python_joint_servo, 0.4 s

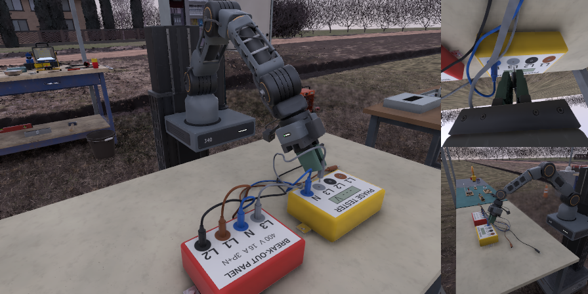R joints 11 41 80 24 33 -40, 683 -80 957, 50 12 -86, -22 98 2, 11. Torso joints 485. Base. Camera 995 -531 1231, -76 50 -40, 56 83 -3
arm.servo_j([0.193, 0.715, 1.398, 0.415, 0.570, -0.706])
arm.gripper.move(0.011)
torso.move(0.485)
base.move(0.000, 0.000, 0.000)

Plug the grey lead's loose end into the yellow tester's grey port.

arm.servo_j([0.192, 0.713, 1.420, 0.432, 0.538, -0.746])
arm.gripper.move(0.000)
